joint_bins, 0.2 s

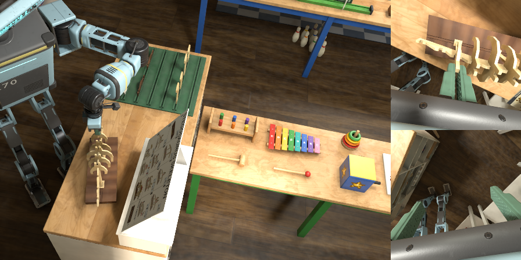R joints -2 131 33 104 127 -84 33, 433 -345 374, 0 0 -100, 0 -100 0, 110. L joints 111 38 -85 108 92 -95 128, 460 156 216, 0 1 -100, 85 -53 0, 5. Torso joints 454. Base. Camera 1369 -210 1567, -41 42 -81, 61 79 9

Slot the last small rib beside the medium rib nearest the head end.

128 128 128 128 128 128 128 255 126 129 127 128 126 130 127 1 128 128 128 128
